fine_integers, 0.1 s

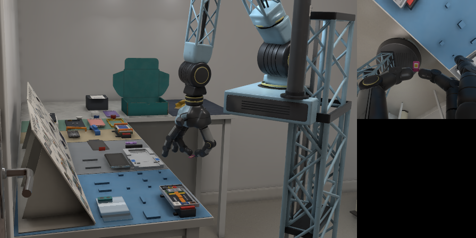R 232 326 893, 1 -6 -100, 100 -4 1, 9, tips 0 -19 158, 30 95 176, 0 14 161, -30 94 176. Base. Camera -505 1652 1336, 50 -84 -21, -85 -52 3
23164,32583,89346,22281,21443,-561,911,0,-1857,15757,3034,9499,17629,0,1384,16079,-3034,9437,17615,0,0,0

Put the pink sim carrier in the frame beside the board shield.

17553,34797,89320,24439,19158,-837,0,0,-1048,15298,3034,9553,17606,0,129,15385,-3034,9494,17631,-1,2,1
